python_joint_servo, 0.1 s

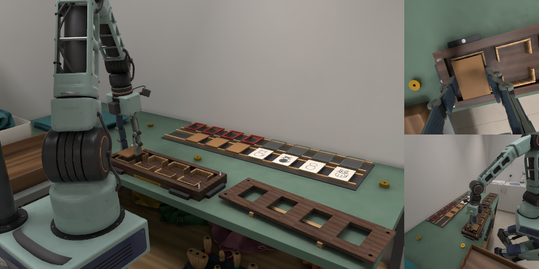R joints -39 22 0 111 -3 44 40, 394 280 64, 6 1 -100, 0 -100 -1, 55. Torso joints 258. Base. Camera -336 -601 512, 73 58 -35, 61 -79 -3
arm.servo_j([-0.676, 0.376, -0.001, 1.940, -0.044, 0.773, 0.702])
arm.gripper.move(0.055)
torso.move(0.258)
base.move(0.000, 0.000, 0.000)

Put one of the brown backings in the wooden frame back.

arm.servo_j([-0.673, 0.388, -0.001, 1.930, -0.037, 0.782, 0.703])
arm.gripper.move(0.048)
